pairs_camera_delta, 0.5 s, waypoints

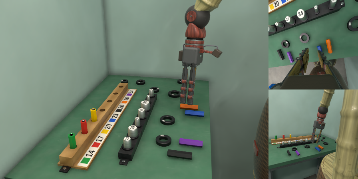R 196 27 883, -5 97 24, 46 -19 87, 35. Camera 1268, -3 -92 -40

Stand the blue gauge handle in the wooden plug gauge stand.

position x=+60 y=+7 z=+10 rotation rx=+13.3 ry=-13.4 rz=+2.0
